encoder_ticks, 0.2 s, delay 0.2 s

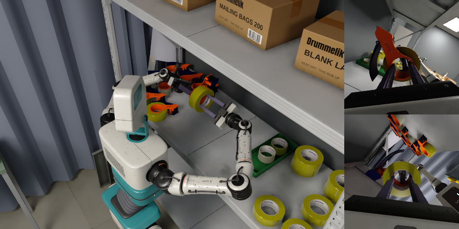R joints 117 57 -105 101 11 48 -118, 450 -46 283, 0 100 -1, -82 0 -57, 50. L joints 84 51 -62 102 -26 45 -19, 450 12 282, 1 -100 0, -81 -1 58, 44. Torso joints 388. Base. Camera -441 -936 1301, 46 60 -66, 78 -63 -3
3382,2697,852,3194,2168,2593,710,50,3003,2623,1348,3211,1754,2556,1832,44,388,0,0,2048

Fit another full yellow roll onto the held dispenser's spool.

3375,2701,857,3190,2168,2598,705,45,3006,2615,1345,3207,1752,2557,1832,58,388,0,0,2048
